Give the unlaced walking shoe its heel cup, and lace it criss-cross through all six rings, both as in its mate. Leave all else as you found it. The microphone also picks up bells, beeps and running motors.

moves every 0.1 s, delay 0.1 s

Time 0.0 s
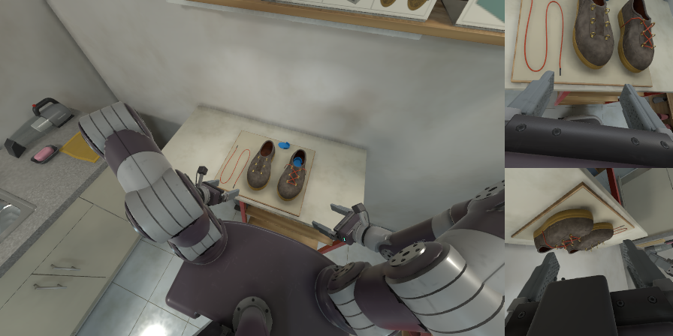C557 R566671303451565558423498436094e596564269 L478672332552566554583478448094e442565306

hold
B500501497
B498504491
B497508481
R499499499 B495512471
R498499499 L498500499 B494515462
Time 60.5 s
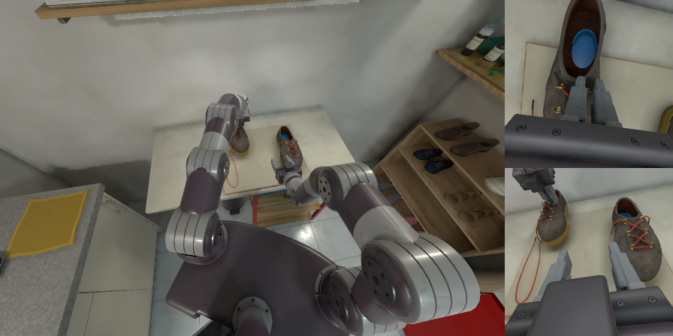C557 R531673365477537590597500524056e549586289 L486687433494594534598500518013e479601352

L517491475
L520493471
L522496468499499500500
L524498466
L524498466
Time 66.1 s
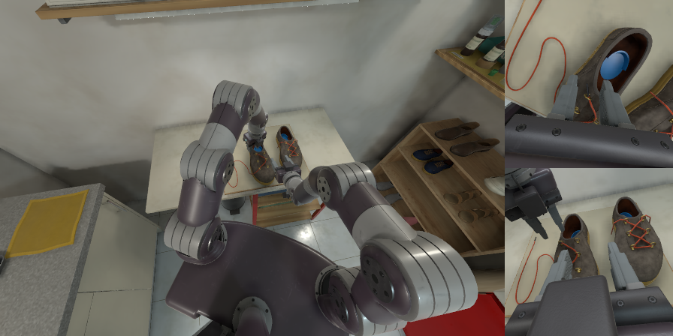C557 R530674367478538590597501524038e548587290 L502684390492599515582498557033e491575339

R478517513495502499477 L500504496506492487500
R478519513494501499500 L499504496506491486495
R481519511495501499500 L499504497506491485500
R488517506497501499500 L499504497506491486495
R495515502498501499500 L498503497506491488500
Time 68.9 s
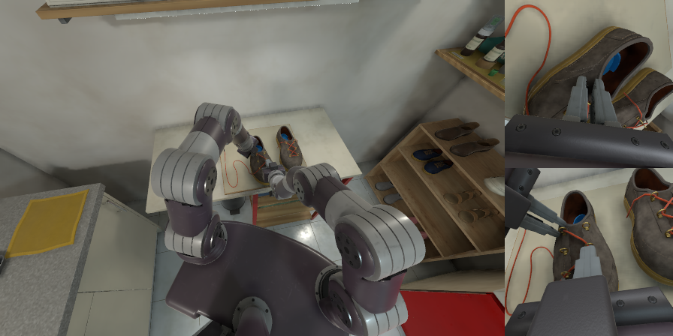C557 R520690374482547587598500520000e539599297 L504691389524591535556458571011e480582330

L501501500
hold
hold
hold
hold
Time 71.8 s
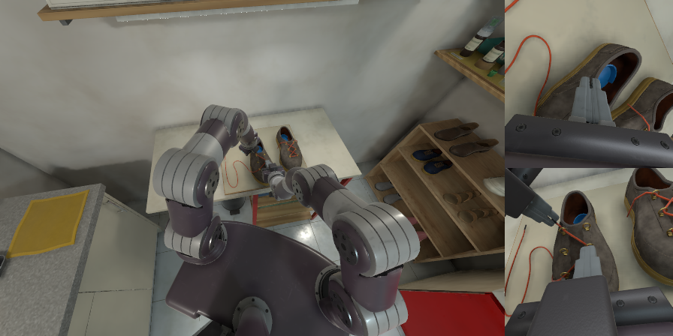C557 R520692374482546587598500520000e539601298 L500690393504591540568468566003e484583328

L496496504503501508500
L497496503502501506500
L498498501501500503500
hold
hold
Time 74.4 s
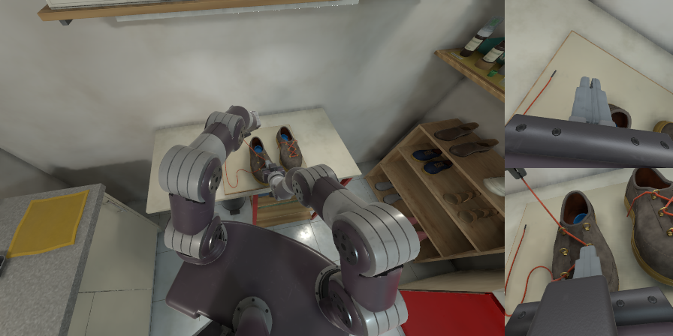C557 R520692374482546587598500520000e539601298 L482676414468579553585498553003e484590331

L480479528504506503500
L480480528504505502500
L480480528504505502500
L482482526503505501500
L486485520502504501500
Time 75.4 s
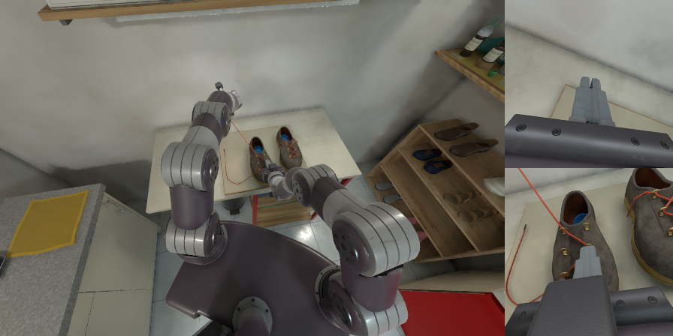C557 R520692374482546587598500520000e539601298 L467662437472572564591500541003e475588339

hold
hold
hold
hold
hold
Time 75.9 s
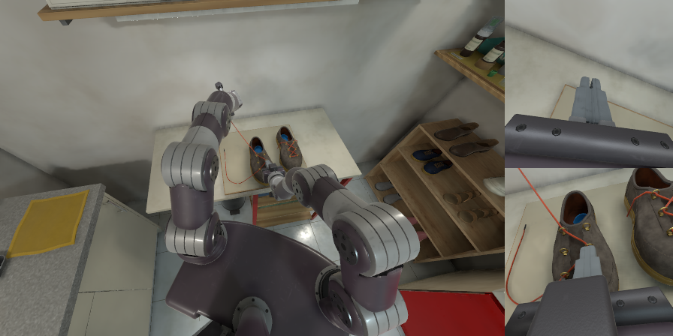C557 R520692374482546587598500520000e539601298 L467662437472572564591500541003e475588339

hold
hold
hold
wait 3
R501501497 L505505499499501500500
R501499497 L510514499498503499500
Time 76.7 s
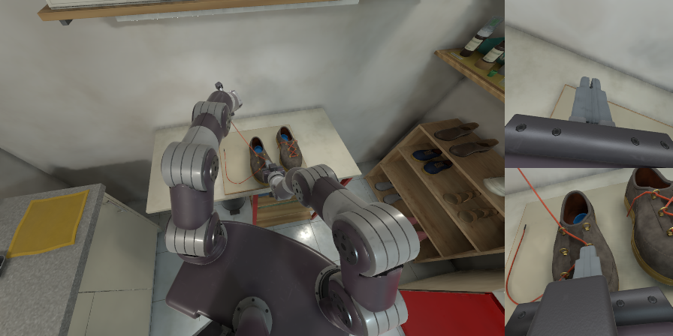C557 R520692374482546587598500520000e539601298 L467662437472572563591500540003e475588339

R503493495500500500500 L518527499497506499500
R506486493501500500540 L525536498496508499500
R512477492503500501540 L529542498495509498500
R517473492504500501540 L530545499494509497500
R520472491505500501522 L526545499494508498500
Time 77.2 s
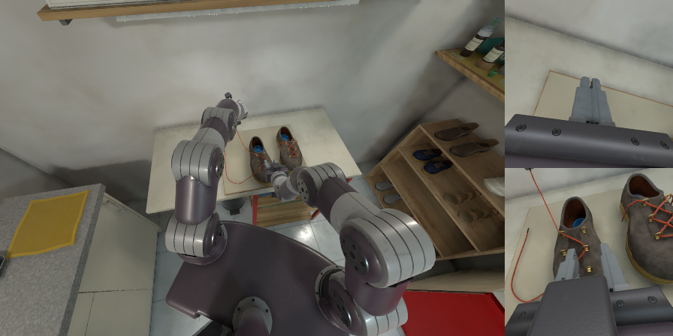C557 R523685371482545588598500521043e541596296 L478680437481578560596501529003e479596343

R520472491505500501500 L521542498495507498500
R516478493504500501500 L513537497495505498500
R510486495503500501500 L506532496495502498500
R505492498 L502529496495501498500
L501526496496501499500
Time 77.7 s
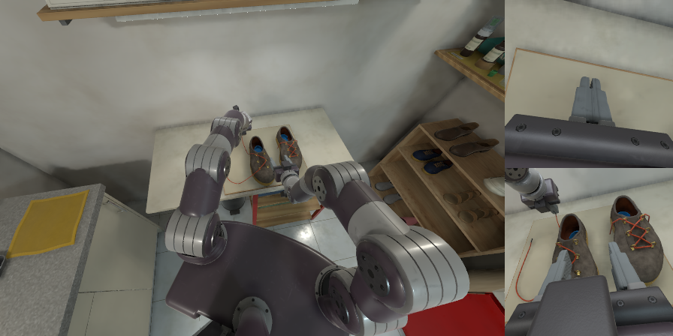C557 R531675368481539590598500521056e546588291 L485701436488584553598500521003e481611349

L501519497497500499500
L500511497
L500504497499500500500
L500500498500500500518
hold
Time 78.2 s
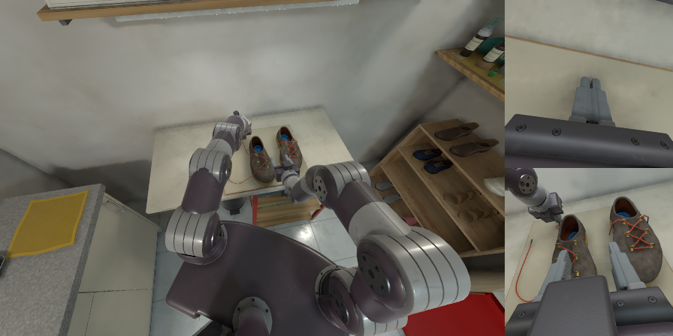C557 R531675368481538590598500521056e547588291 L486709435490587549598500521003e481618351

hold
hold
hold
hold
hold
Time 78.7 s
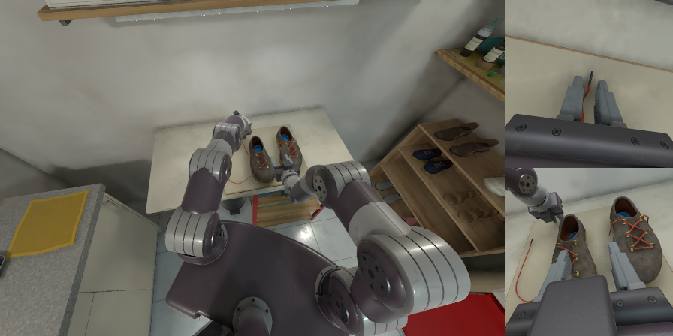C557 R531675368481538590598500521056e547588291 L486709435490586549598500521021e481618351

hold
hold
hold
hold
L501498498
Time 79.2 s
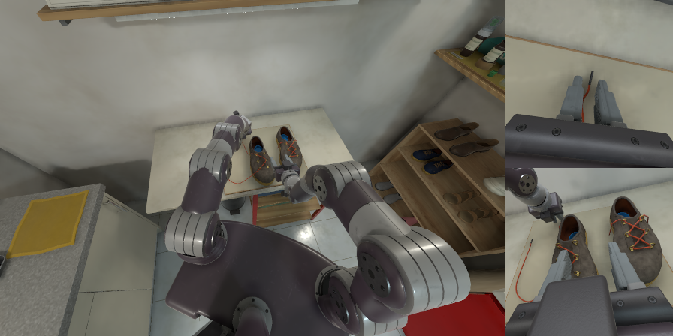C557 R531675368481538590598500521056e547588291 L486709435490586549598500521021e481618351

hold
hold
hold
hold
hold
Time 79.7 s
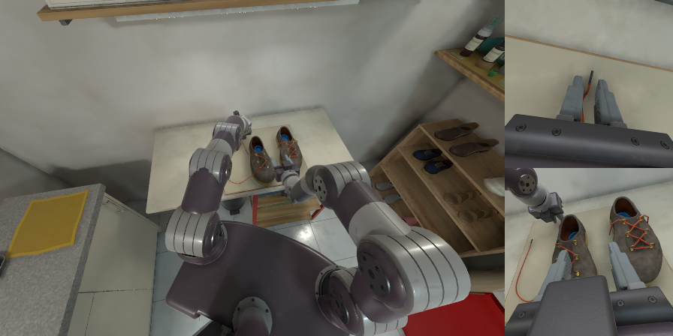C557 R531675368481538590598500521056e547588291 L486708435490586549598500521021e481618351

hold
hold
hold
hold
hold
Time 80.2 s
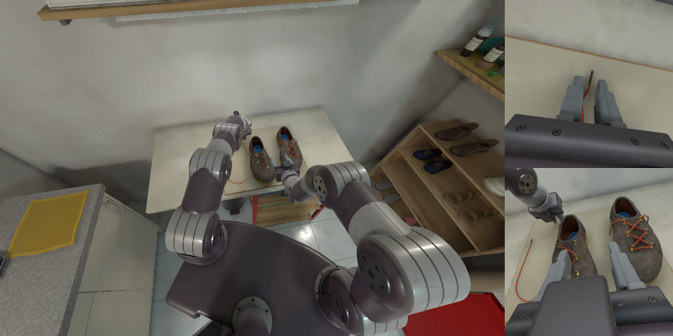C557 R531675368481538590598500521056e547588291 L486708435490586549598500521021e481618351

hold
hold
hold
L500493497
L500488495500500500540
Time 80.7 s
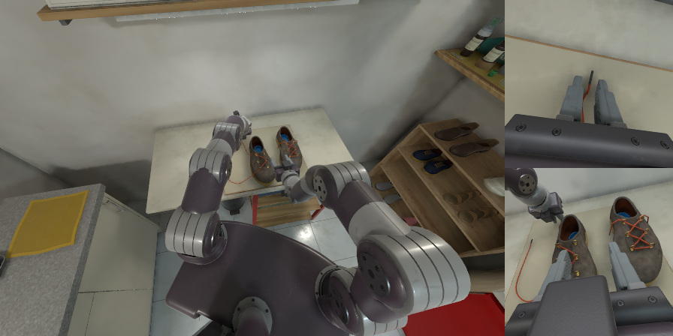C557 R531675368481538590598500521056e547588291 L486708435490587549598500521021e481618351

L497482490499499500540
L491479485497498499535
L481481477494497497500
R500499498 L471487471492496496500
L465493468491495495500
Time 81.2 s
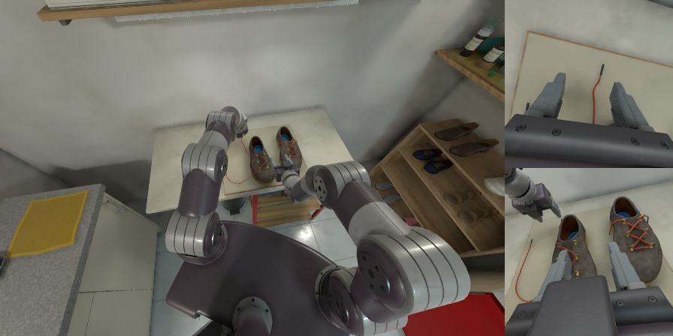C557 R531675368481538590598500521056e547588291 L480700428491589544597498524064e478605350

L463499467490494495500
L466503470491495495500
L472506475493496496500
L480506482495497498500
L488505488497498499500
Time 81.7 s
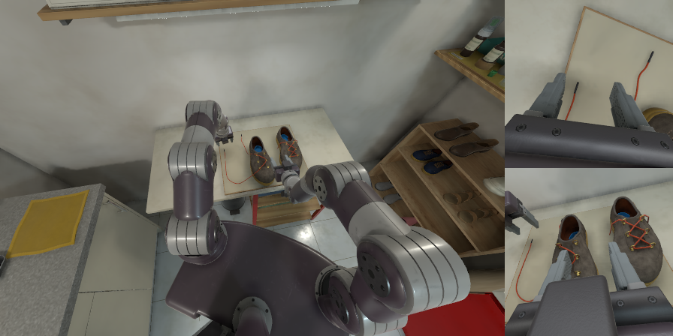C557 R531675368481538590598500521056e547588291 L463701414495595531594494533064e467595349

L495502493
hold
hold
hold
L500502500497500500460
L500506502494500500460
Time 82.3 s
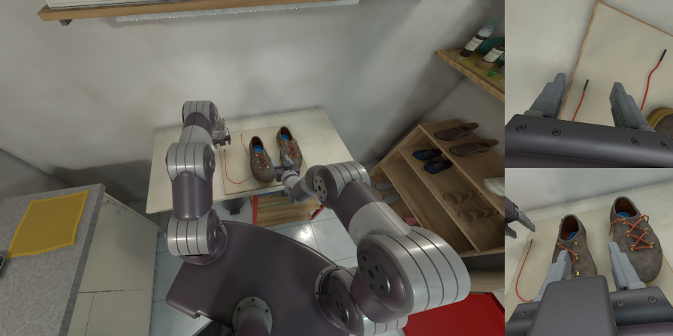C557 R531675368481538590598500521056e547588291 L461702412495596529594494534064e465595349

L499510504491500500468
L500513504490500499500
L500514502490500499500
L500513501492500500500
L500509500
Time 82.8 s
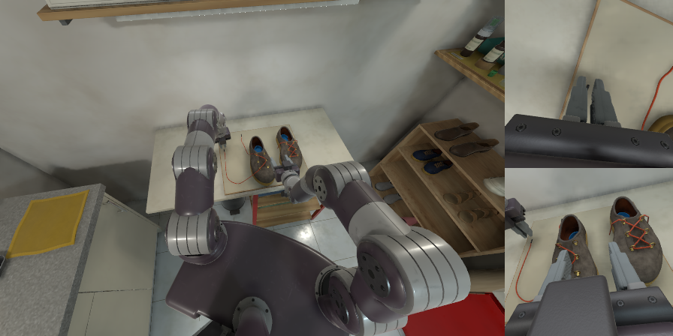C557 R531675368481538590598500521056e547588291 L461708413496599513594499535012e464607352

L500506499
L500502499
hold
L501499499
hold
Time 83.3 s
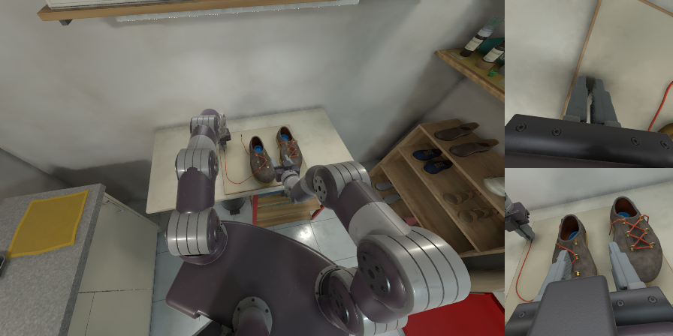C557 R531675368481538590598500521056e547588291 L461712414496599510594500534012e464612353

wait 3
L501500498
L501502498
L501502498
L501501498
L501501498
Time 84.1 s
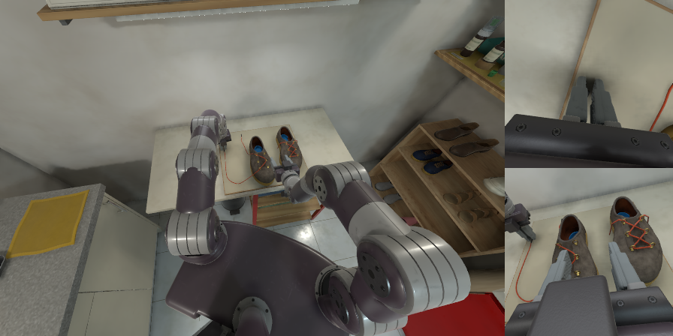C557 R531675368481538590598500521056e547588291 L461713414496599510594500534012e464613353

L501502498
L501499499
hold
hold
hold
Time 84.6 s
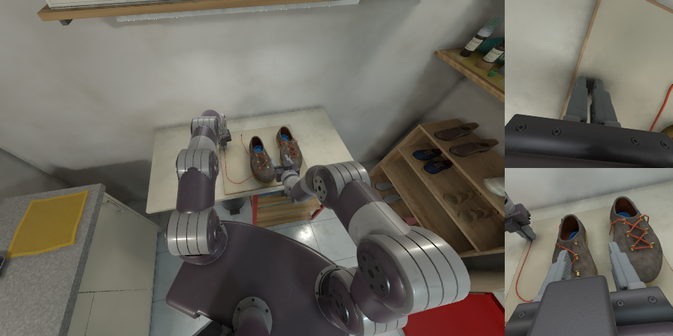C557 R531675368481538590598500521056e547588291 L461713414496599510594500534011e465613353

hold
hold
L500499499500500500489
hold
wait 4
L501495498
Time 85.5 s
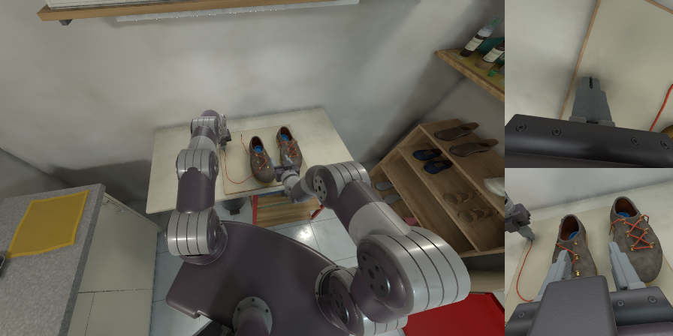C557 R531675368481538590598500521056e547588291 L461713414496599510594500534002e464613353

L501491497
L503484495500501500500
L505478491500502500500
L510472484500502500500
L514469477500503500500
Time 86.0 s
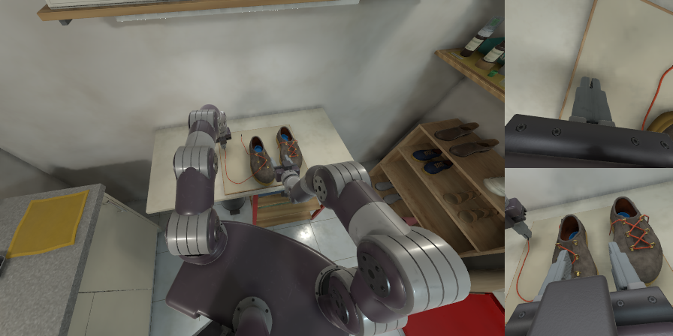C557 R531675368481538590598500521056e547588291 L462706412496599510594500533002e465606352

L518469470499504500500
L521472464499504500500
L524476460499503500500
L526479457499502499500
L527481456499502499500
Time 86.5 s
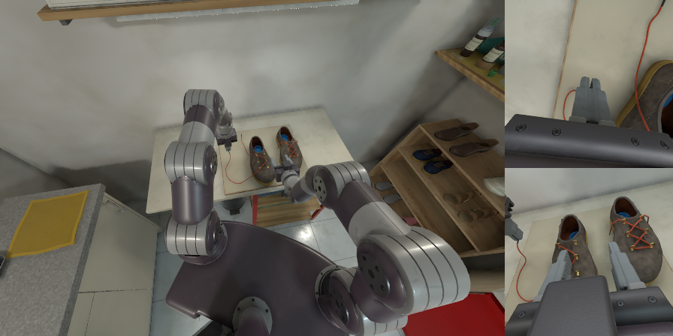C557 R531675368481538590598500521056e547588291 L472692395497599511596500527002e470583344

L527482456499503500500
R500499498 L528484459499503500500
R498500496501500500500 L531485463
R491502493503500501500 L534489472499502500500
R484505490504500501500 L537493480
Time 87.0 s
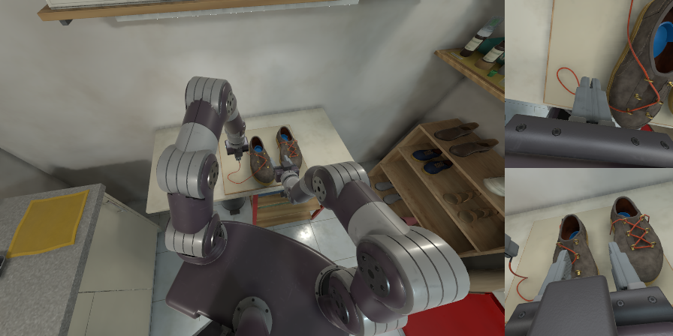C557 R530675368481537591598500521056e547588291 L487683374497599511597500523002e479568333

R477509487504500501500 L540496488499501499500
R472510486504500501500 L542498493
R472511487 L540499496500501499500
R476509492 L535499496
R483506498 L526499497
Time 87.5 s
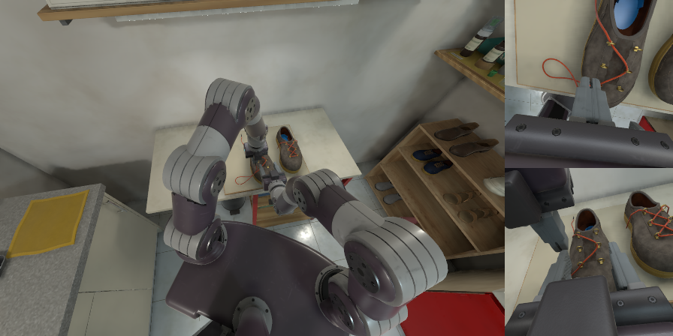C557 R517680362481532593598500520056e537595290 L506682370497599511598500521002e490567328

R489503503 L517499497
R494501504 L508499498
R498499504 L503499499500501500500
hold
hold
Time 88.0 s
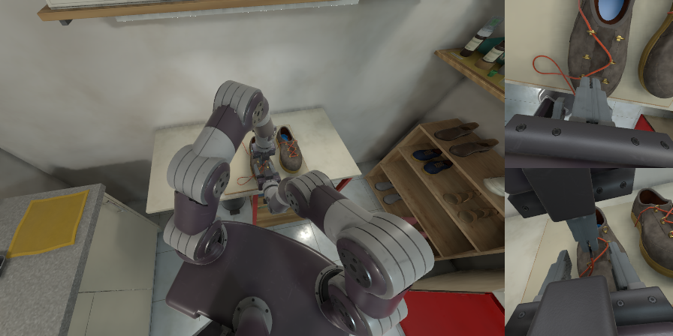C557 R513682364481532593598500520056e533597290 L513682369498599511598500520002e495568327

hold
R501498499500500500460
R502497500500500500460
R502498499500500500466
R501499499
hold
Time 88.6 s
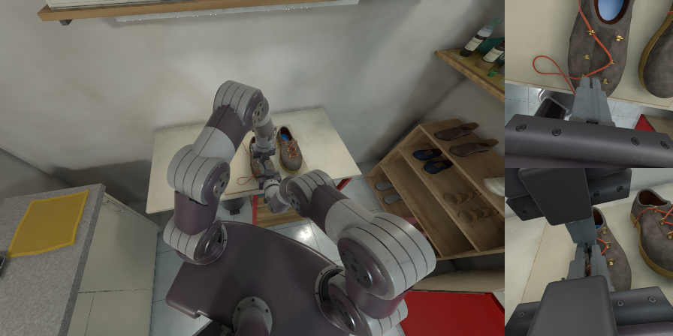C557 R514681364480532593598500521010e534597291 L513682369498599511598500520002e495568327

R500499499500500500490
hold
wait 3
L500499499500500500524
hold
hold
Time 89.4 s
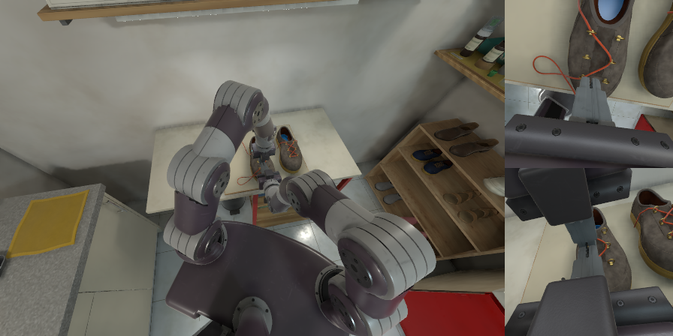C557 R514681364480532593598500521002e534597291 L512682369498599510598500520004e495568327

hold
R503501499 L503500500
R507504499 L506503502
R513509499 L511508506
R519514499 L517512510
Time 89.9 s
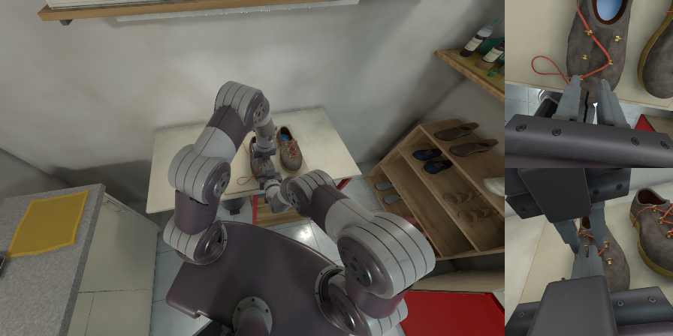C557 R515682364480532593598500520002e535598291 L514683370498599510598500520026e496569328

R519517499 L517514509
R514517499 L512514506
R507514498 L506513503
R502510498 L502509500
R500505499 L500505499
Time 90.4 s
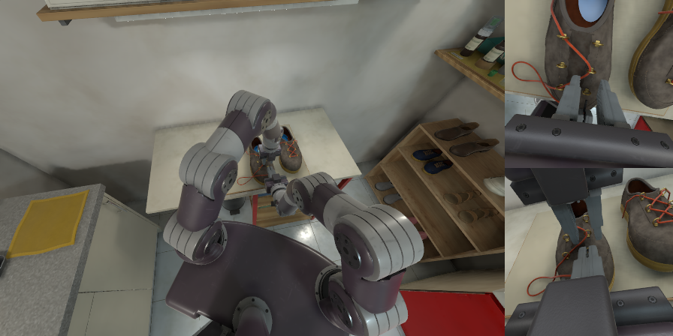C557 R522691364480532593598501521002e538605294 L520690374497599510598500520026e500577332

R500502499
hold
hold
R500498499
R500498499501500500500 L500500499501500500485
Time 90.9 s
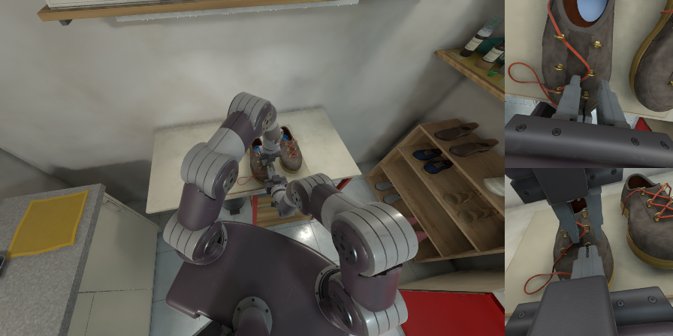C557 R522692364480532593598501521002e539607294 L520692374498599510598500520026e500579332

R499499500 L500501499503500500500
R498500502502500500500 L499501499505500501500
R498499505504500500500 L499501499506500502500
R498499506506500501500 L500502498506500501500
R499499507507500502500 L501501498506500501500
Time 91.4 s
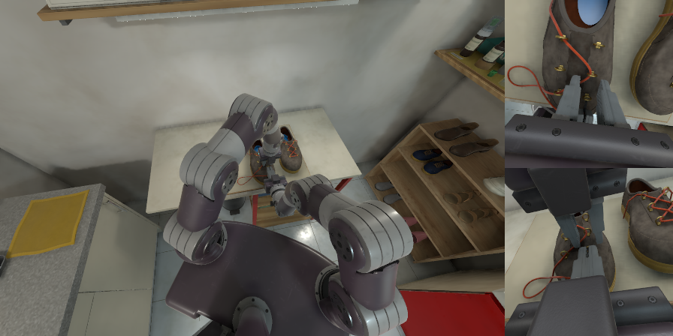C557 R522692366480528594598500521002e538608295 L520693374496598518598500520021e501579331

R499500506507500501500 L501500499504500501500
R499499504505500501500
R499499502503500501500 L500500499
hold
hold
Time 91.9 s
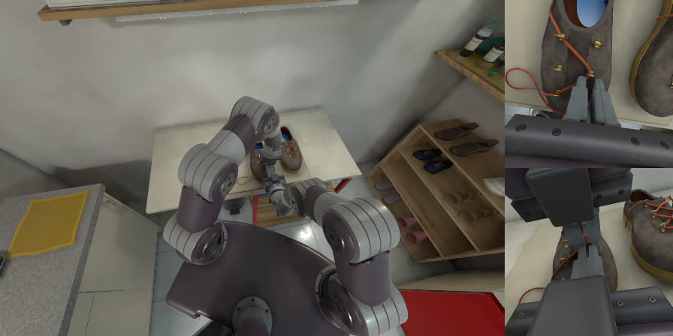C557 R521692369480519596598500521002e538614296 L520693374495597522598500520011e502579329

hold
L500499498500500500489
hold
L500499499
hold
